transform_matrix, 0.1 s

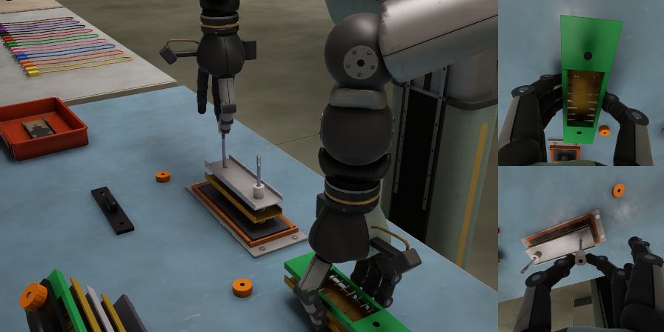R 425 9 149, 1 1 -100, -27 -96 -1, 12, tips 0 -16 144, 23 78 145, 0 13 146, -23 78 145. L 460 379 38, 1 0 -100, 100 -1 1, 46, tips 0 34 145, 23 -30 146, 0 -30 146, -23 -30 147. Base. Camera 813 776 488, -44 -78 -45, -87 50 -1
right matrix: 0.963 -0.271 0.006 0.425 -0.271 -0.963 0.008 0.009 0.004 -0.010 -1.000 0.149; gripper: 0.012; thumb: 0.000 -0.016 0.144; index: 0.023 0.078 0.145; middle: 0.000 0.013 0.146; ring: -0.023 0.078 0.145
left matrix: 0.008 1.000 0.006 0.460 1.000 -0.008 0.001 0.379 0.001 0.005 -1.000 0.038; gripper: 0.046; thumb: 0.000 0.034 0.145; index: 0.023 -0.030 0.146; middle: 0.000 -0.030 0.146; ring: -0.023 -0.030 0.147
base: 0.000 0.000 0.000

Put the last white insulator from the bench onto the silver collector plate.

right matrix: 0.963 -0.271 0.007 0.426 -0.271 -0.963 0.008 0.008 0.004 -0.010 -1.000 0.147; gripper: 0.000; thumb: 0.000 -0.009 0.142; middle: 0.000 0.002 0.142
left matrix: 0.008 1.000 0.006 0.460 1.000 -0.008 0.003 0.379 0.003 0.006 -1.000 0.039; gripper: 0.031; thumb: 0.000 0.011 0.140; index: 0.023 -0.016 0.143; middle: 0.000 -0.016 0.143; ring: -0.023 -0.016 0.143
